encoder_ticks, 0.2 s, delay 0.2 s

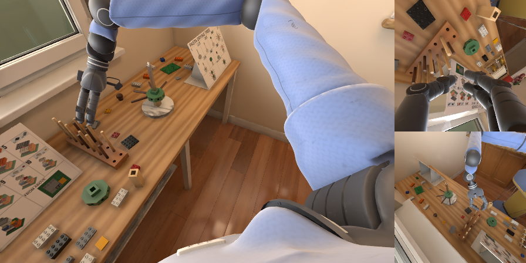R joints 97 25 -93 100 -59 31 6, 686 147 250, -30 53 -79, -92 7 39, 16, tips 0 -21 176, 15 17 177, -15 18 177. Torso joints 587. Base. Camera 128 -35 688, 59 -26 -76, -40 -91 0
3157,2329,990,3186,1381,2396,2114,16,0,-21,176,15,17,177,-15,18,177,587,0,0,2048

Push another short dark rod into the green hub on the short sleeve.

3113,2318,991,3203,1407,2349,2162,18,0,-21,177,15,19,178,-15,19,178,587,0,0,2048
